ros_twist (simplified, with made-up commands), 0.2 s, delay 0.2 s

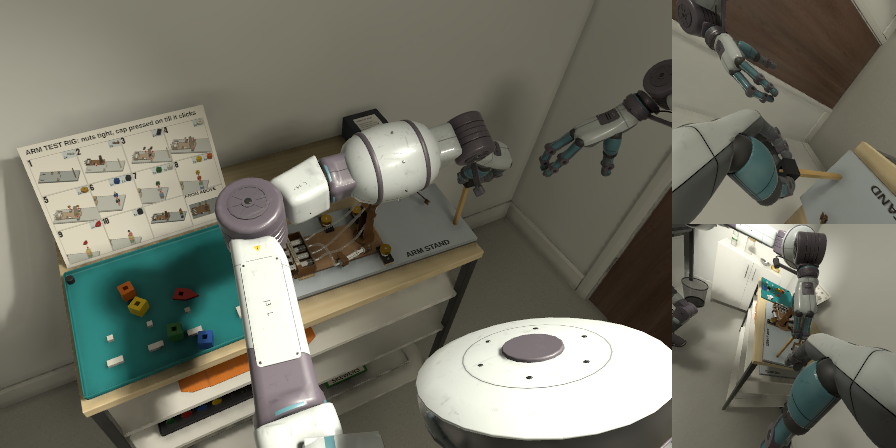R 804 -449 223, 0 1 -100, 9 100 1, 119, tips 21 -14 152, 30 130 154, 6 130 155. L 821 -202 197, 43 12 -89, -29 96 -1, 25, tips 21 -34 153, 33 -80 154, 9 -80 154. Base. Camera -36 240 1015, 66 -9 -75, -10 -99 4

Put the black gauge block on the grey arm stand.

right_twist: {linear: {x: 0.000, y: 0.000, z: 0.000}, angular: {x: 0.00, y: 0.00, z: 0.00}}
right_gripper: {position: 0.119}
right_thumb: {thumb_x: 0.000, thumb_y: 0.000, thumb_z: 0.000}
right_index: {index_x: 0.000, index_y: 0.000, index_z: 0.000}
right_middle: {middle_x: 0.000, middle_y: 0.000, middle_z: 0.000}
left_twist: {linear: {x: -0.003, y: 0.002, z: -0.177}, angular: {x: 0.00, y: 0.00, z: 0.00}}
left_gripper: {position: 0.011}
left_thumb: {thumb_x: 0.000, thumb_y: 0.000, thumb_z: 0.000}
left_index: {index_x: 0.000, index_y: 0.000, index_z: 0.000}
left_middle: {middle_x: 0.000, middle_y: 0.000, middle_z: 0.000}
cmd_vel: {linear: {x: 0.000, y: 0.000}, angular: {z: 0.00}}
